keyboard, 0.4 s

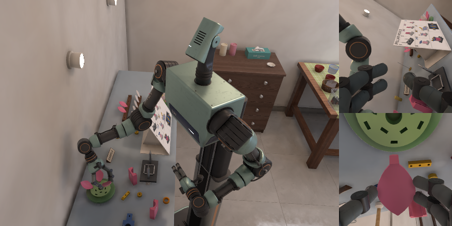R -277 1264 927, 44 84 -33, 58 1 81, 45, tips 0 -32 145, 12 31 146, -12 31 147. L 95 1095 898, -38 8 92, 46 88 12, 20, tips 0 19 145, 12 -18 147, -12 -18 146. Base. Camera 2192, 3 64 77, 100 -5 0

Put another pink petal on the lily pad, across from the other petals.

R> d1 f31 s3 e2 l1 x15
